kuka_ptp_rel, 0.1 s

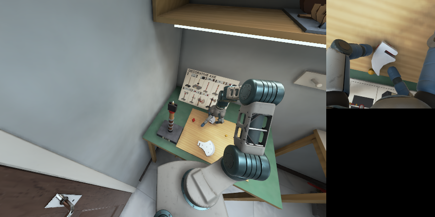R joints 65 -55 36 106 5 35 -44, 517 -246 42, 3 -8 -100, 86 51 -1, 49, tips 0 -34 157, 123 0 139, 0 34 157, -123 0 138. Torso joints 584. Base. Camera 17 163 772, 64 0 -77, 0 -100 0

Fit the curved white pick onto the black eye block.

PTP_REL {A1 0.11, A2 0.64, A3 0.42, A4 -0.48, A5 -1.16, A6 0.49, A7 -0.07}
GRIP(49.4)
